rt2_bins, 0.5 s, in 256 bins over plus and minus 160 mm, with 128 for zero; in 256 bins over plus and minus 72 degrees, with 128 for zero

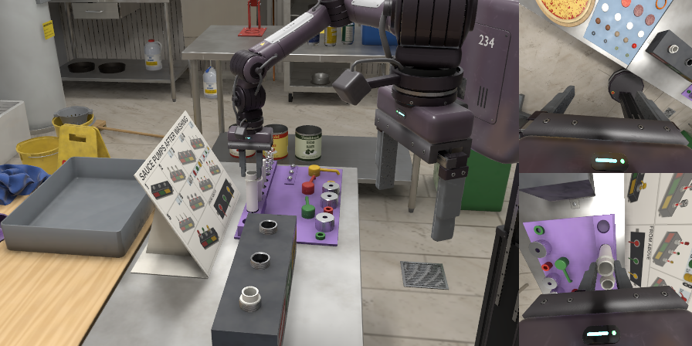R 413 -469 955, 0 0 -100, 90 -44 0, 30. L 457 342 1297, 0 0 -100, 0 -100 0, 110. Base. Camera 774 817 1601, -26 -86 -44, -96 29 -2

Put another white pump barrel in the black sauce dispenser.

0 139 175 193 128 128 128 200 128 128 128 128 128 128 0 128 128 128
